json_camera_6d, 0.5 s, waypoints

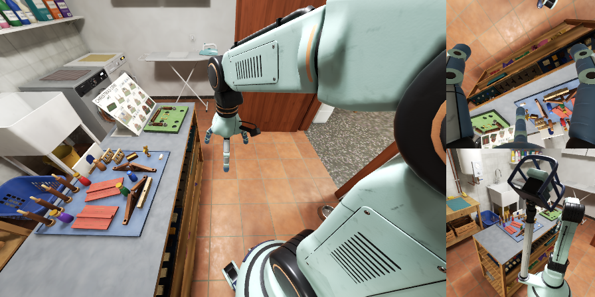R 11 2 518, 0 68 73, -87 35 -33, 142, tips 0 -82 147, 71 41 147, -71 41 147. Base. Camera 684, 0 -68 -73
{"arm": {"position": [0.011, 0.002, 0.518], "rotation": [0.485, 0.637, -0.600, -0.875, 0.354, -0.331], "gripper": 0.142, "thumb": [0.000, -0.082, 0.147], "index": [0.071, 0.041, 0.147], "middle": [-0.071, 0.041, 0.147]}, "base": [0.000, 0.000, 0.000]}

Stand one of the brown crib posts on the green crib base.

{"arm": {"position": [0.011, 0.002, 0.517], "rotation": [0.485, 0.637, -0.599, -0.875, 0.353, -0.332], "gripper": 0.142, "thumb": [0.000, -0.082, 0.147], "index": [0.071, 0.041, 0.147], "middle": [-0.071, 0.041, 0.147]}, "base": [0.112, -0.046, 0.209]}
